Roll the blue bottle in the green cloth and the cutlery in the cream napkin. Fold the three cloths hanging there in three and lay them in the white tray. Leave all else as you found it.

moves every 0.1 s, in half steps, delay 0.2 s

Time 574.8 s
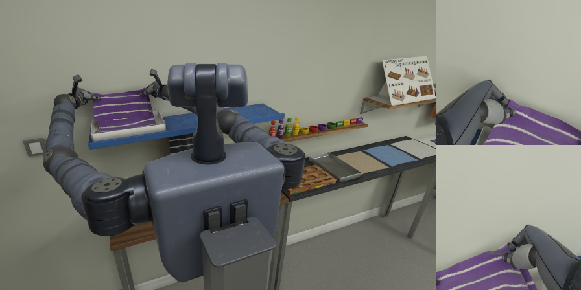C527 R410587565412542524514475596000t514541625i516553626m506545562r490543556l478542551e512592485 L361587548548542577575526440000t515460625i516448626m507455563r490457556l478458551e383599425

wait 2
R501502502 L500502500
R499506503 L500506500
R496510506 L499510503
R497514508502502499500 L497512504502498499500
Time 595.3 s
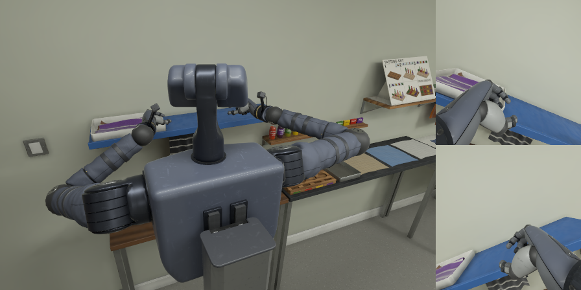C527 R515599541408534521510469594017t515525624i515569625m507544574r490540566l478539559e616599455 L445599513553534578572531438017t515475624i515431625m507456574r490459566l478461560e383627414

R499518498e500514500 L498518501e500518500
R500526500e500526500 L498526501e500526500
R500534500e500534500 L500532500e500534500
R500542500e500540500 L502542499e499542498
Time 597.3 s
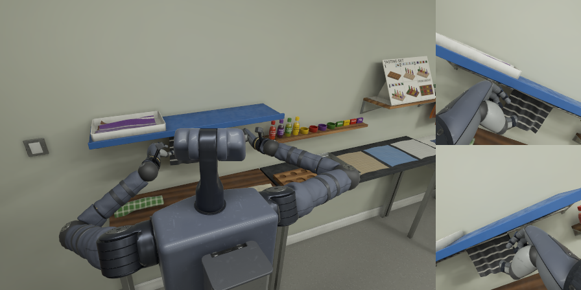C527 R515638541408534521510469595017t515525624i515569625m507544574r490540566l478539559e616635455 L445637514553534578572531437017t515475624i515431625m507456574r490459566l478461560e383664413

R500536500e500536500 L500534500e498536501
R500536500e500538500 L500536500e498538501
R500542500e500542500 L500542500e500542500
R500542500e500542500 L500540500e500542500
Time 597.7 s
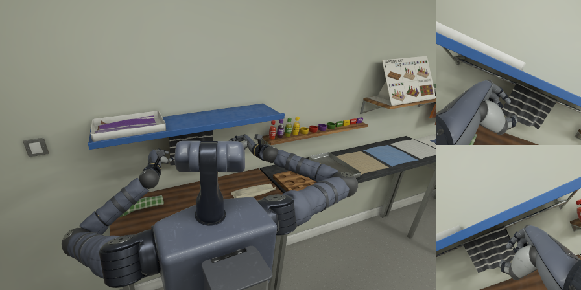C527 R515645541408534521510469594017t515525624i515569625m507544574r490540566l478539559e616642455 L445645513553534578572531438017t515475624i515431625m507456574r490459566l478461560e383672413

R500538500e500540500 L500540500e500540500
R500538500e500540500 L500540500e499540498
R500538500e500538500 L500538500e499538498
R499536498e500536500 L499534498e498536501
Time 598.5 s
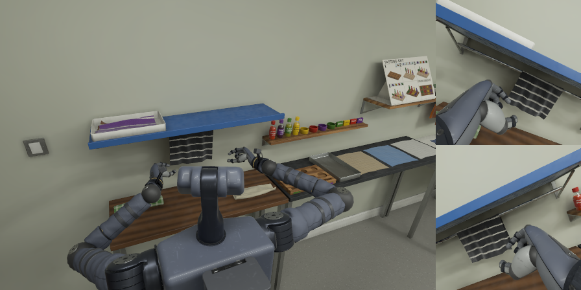C527 R515662541408534521510469594017t515525624i515569625m507544574r490540566l478539559e616660455 L445662513553534578572531438017t515475624i515431625m507456574r490459566l478461560e383689414

hold
hold
R495502509 L498504510501500497500
R489506523499502503500 L495506522
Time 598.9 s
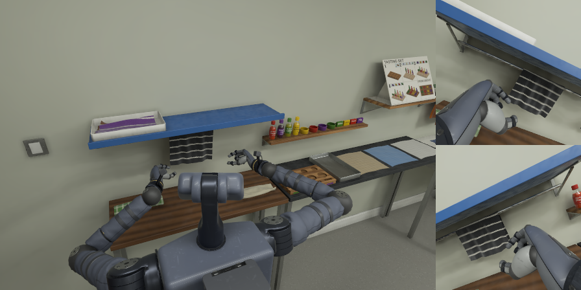C527 R515665541408534521510469594017t515525624i515569625m507544574r490540566l478539559e616664455 L445664514553534578572531438017t515475624i515431625m507456574r490459566l478461560e383693414

R480510537500502504500 L492506538504498498500
R476512543501502506500 L490506547505496497500
R476510545501504506500 L489508550504496496500
R476510547501504506500 L488504548506496495500e518504518
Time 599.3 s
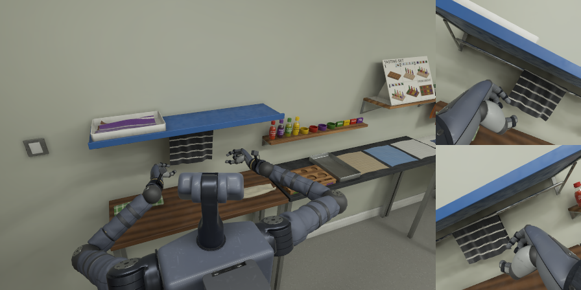C527 R512666546408532522512469594017t515525624i515569625m507544574r490540566l478539559e614666459 L444665519553532579573531439017t515475624i515431625m507456574r490459566l478461560e384694416

R476508545501504506500 L488504548507496496500
R476508545501504506500 L489504550505496497500
R476506545501504506500 L490504552505496497500
R476506545503504505500 L489502550507498496500
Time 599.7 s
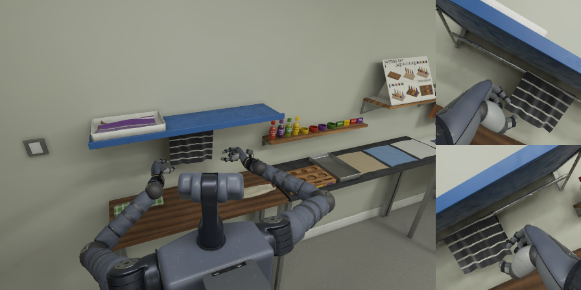C527 R506668557407527525516469594017t515525624i515569625m507544574r490540566l478539559e606672467 L442666531552527581575531442017t515475624i515431625m507456574r490459566l478461560e389695420

R476506543504504507500 L487504551506498495500e524500522
R476504543501504506500 L487504551504496496500e526496525
R476502543501504506500 L489502550505496497500e528496526
R476500543501504506500 L489500550505496497500e531496527
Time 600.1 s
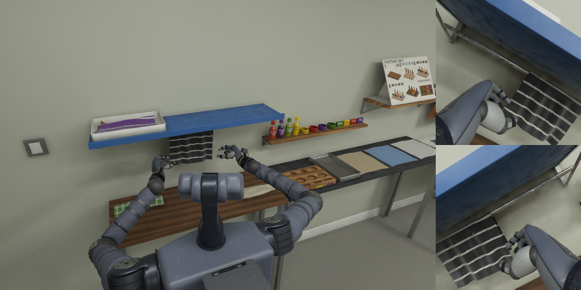C527 R502669565406523527519468593017t515525624i515569625m507544574r490540566l478539559e597678474 L439666541551522583577531444017t515475624i515431625m507456574r490459566l478461560e395696425

R476502541 L489500550e529488528
R477500538 L491500549e527482527
R484498530 L492500538
R489498519 L494500523
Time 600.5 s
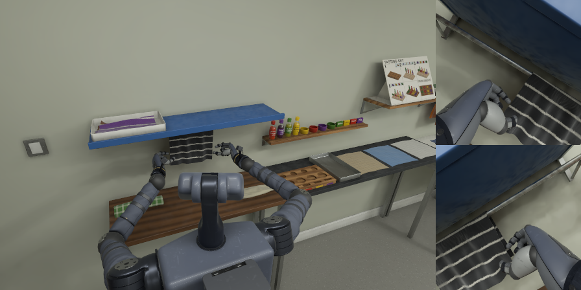C527 R496669576406519529522469593017t515525624i515569625m507544574r490540566l478539559e588680479 L437667554549519585579531447017t515475624i515431625m507456574r490459566l478461560e401694431

R495498509 L496498511
hold
hold
hold
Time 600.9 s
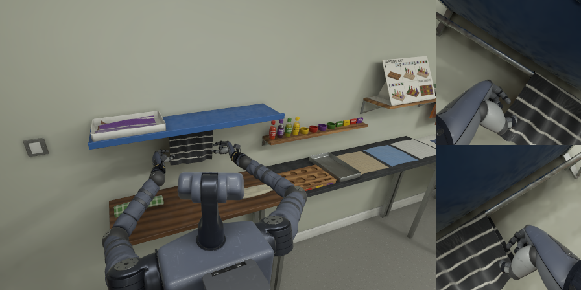C527 R494669580406519529522469592017t515525624i515569625m507544574r490540566l478539559e584678482 L436667559549519585579531447017t515475624i515431625m507456574r490459566l478461560e404691434

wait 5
R496500500 L502500504
R491500500 L505500506
R487500500502500499500 L511498508
R485498501 L513498509500498500500
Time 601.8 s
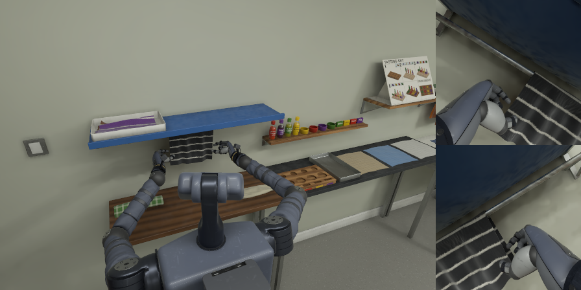C527 R494669580406519529522469592017t515525624i515569625m507544574r490540566l478539559e583678482 L436667559549519585579531447017t515475624i515431625m507456574r490459566l478461560e405691434

R482498500 L515498508
R482498495 L516498505
R481500494 L516498505
R483500493 L516500505
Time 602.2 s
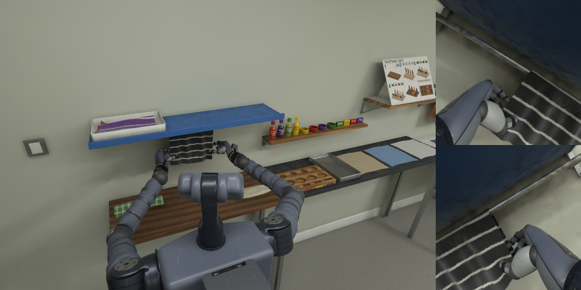C527 R491669580406519529522468592017t515525624i515569625m507544574r490540566l478539559e581679483 L439666561549519585579531448017t515475624i515431625m507456574r490459566l478461560e408691436

R487498495 L512500505
R492500497 L508500503
R495500498
hold
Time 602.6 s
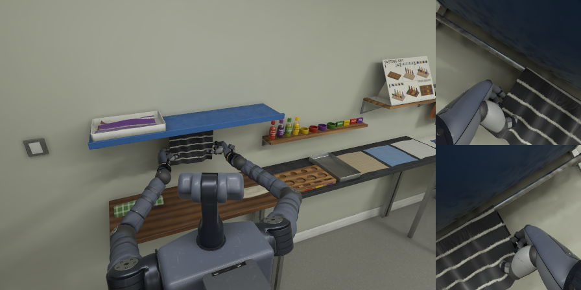C527 R487669579406519529522468592017t515525624i515569625m507544574r490540566l478539559e579681484 L442666562549519585579531448017t515475624i515431625m507456574r490459566l478461560e411691437

hold
hold
R504498503t500502500i500499500 L498498501t500498500
R504498504t500503500i500498500 L496498502t500497500i500501500r500500499
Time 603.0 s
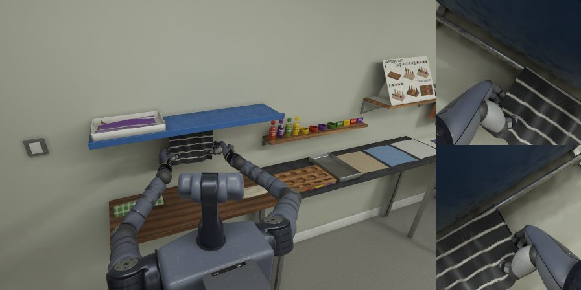C527 R486669579406519529522468592017t515525624i515569625m507544574r490540566l478539559e578681484 L442666562549519585579531448017t515475624i515431625m507456574r490459566l478461560e411691438

R504498503t501507499i501494499m500500497r500501498l501500498 L496496502t501493499i501505499m500500498r500500498l501500498
R502498504t500504500i500496500m500499500r500501500l501500500 L496498500t500495500i500503500m500500501r500501500l501500500
R502496504t500503500i500497500m500500501r500500501 L496498500i500503500r500500501
R501496502t500502501i500498501l500500501 L496498502t500498501i500505501
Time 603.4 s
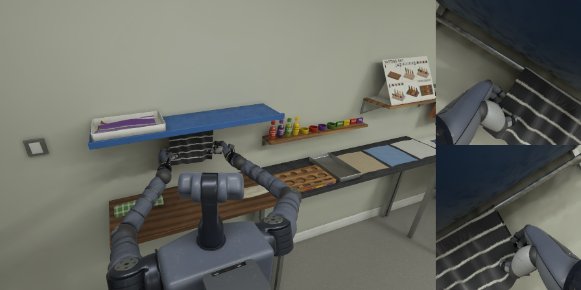C527 R487669579406519529522468592013t515528624i515567625m507544574r490540565l478539559e578681484 L442666562549519585579531448013t515472624i515432625m507456573r490459566l478461559e411690438

R502498504t500503500i500496500 L496498502t500497500i500503500
R502498504t500503500i500496500 L496498500t500496500i500504500
R502498504t499504500i500495500 L496498500t500495500i500504500
R502498504t500504500i501496500 L496496502t500496500
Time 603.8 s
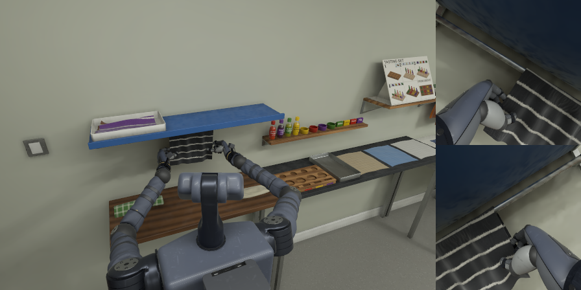C527 R487668580406519529522468592008t515531624i515564625m507544574r490540566l479539559e578679484 L441666563549519585579531448007t515469625i516437625m507457574r490460566l479461559e411690438

R502498504t500504500i501495500 L496498502t500496500i500504500
R501498502t500504500i501495500 L498498501t500495500i501505500
R500498500t500504500i500495500
Rt500504500i500495500 L497498499t500495500i501505500
